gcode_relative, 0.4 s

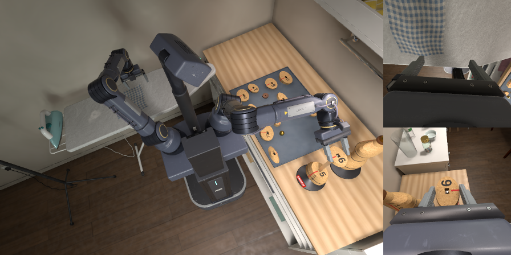R -364 -486 364, -76 -1 -64, -2 100 0, 59. L 441 221 302, 0 0 -100, 0 -100 0, 110. Base. Camera -507 -2 1260, 48 1 -87, -31 -93 -19

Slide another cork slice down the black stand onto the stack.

T1 G91 G1 X0.9 Y0.9 Z-39.0 A0.0 B0.0 C0.0 S53.8
T2 G91 G1 X0.5 Y0.1 Z-0.2
